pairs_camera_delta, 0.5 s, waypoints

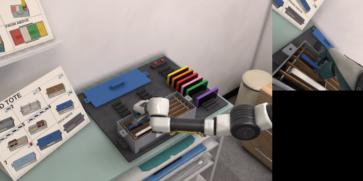R 26 133 1378, 8 64 77, -61 -58 55, 6, tips 15 37 124, 24 59 125, 5 58 124, -10 42 57, -20 38 54. Base. Camera 1106, -1 -75 -67

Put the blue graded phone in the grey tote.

position x=+1 y=-2 z=-1 rotation rx=+0.0 ry=+0.0 rz=+0.1 grip=-6 thumb thumb_x=+5 thumb_y=+36 thumb_z=-20 index index_x=-4 index_y=-20 index_z=-9 middle middle_x=+0 middle_y=-17 middle_z=-10 ring ring_x=+0 ring_y=+0 ring_z=+0 little little_x=+1 little_y=+0 little_z=+0 | base forward=+0 left=+0 turn_left=+0.0
